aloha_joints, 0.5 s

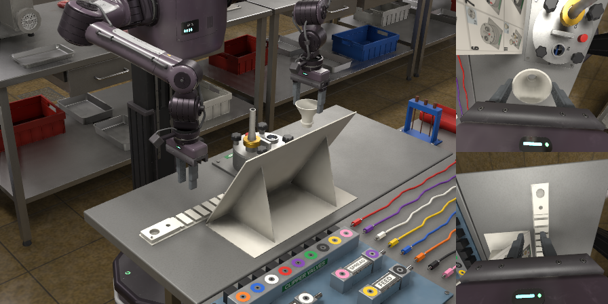R joints 110 54 -127 95 -68 9 38, 495 -333 153, 1 0 -100, -100 -1 -1, 34. L joints 112 40 -117 111 -73 11 -107, 452 169 204, 1 0 -100, -100 -8 -1, 79. Torso joints 834. Base. Camera 1596 -1192 1013, -65 59 -49, 67 75 1
[1.955, 0.696, -2.037, 1.929, -1.268, 0.186, -1.869, 0.72, 1.923, 0.950, -2.221, 1.662, -1.188, 0.161, 0.667, 0.31, 0.834, 0.000, 0.000, 0.000]

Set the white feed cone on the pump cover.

[1.923, 0.524, -2.012, 2.098, -1.196, 0.129, -1.532, 0.67, 1.919, 0.947, -2.221, 1.660, -1.185, 0.160, 0.668, 0.31, 0.835, 0.000, 0.000, 0.000]
